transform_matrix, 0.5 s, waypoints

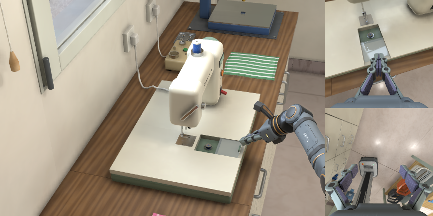R 641 -217 226, 0 0 -100, 0 -100 0, 106. L 652 287 40, 49 54 -69, 74 -68 0, 0. Camera -656 749 1150, 81 -12 -58, -17 -99 -4
right matrix: 1.000 0.001 -0.002 0.641 0.001 -1.000 -0.001 -0.217 -0.002 0.001 -1.000 0.226; gripper: 0.106
left matrix: 0.466 0.735 0.492 0.652 0.503 -0.678 0.537 0.287 0.728 -0.003 -0.686 0.040; gripper: 0.000

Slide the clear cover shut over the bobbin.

right matrix: 1.000 0.001 -0.001 0.641 0.001 -1.000 -0.002 -0.217 -0.001 0.002 -1.000 0.226
left matrix: 0.466 0.737 0.489 0.664 0.504 -0.676 0.539 0.310 0.728 -0.004 -0.686 0.019
